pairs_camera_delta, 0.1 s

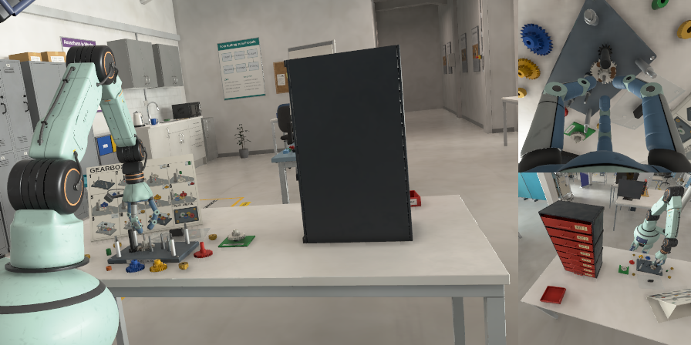R -379 178 1562, 12 98 16, 12 -17 98, 29, tips 0 -23 147, 20 11 146, -19 12 146. Base. Camera 472, -12 -98 -16

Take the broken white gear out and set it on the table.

position x=+0 y=+3 z=+0 rotation rx=-0.2 ry=+0.4 rz=-0.4 grip=+1 thumb thumb_x=+0 thumb_y=+0 thumb_z=+0 index index_x=+1 index_y=+0 index_z=+0 middle middle_x=+0 middle_y=+0 middle_z=+0 | base forward=+0 left=+0 turn_left=+0.0
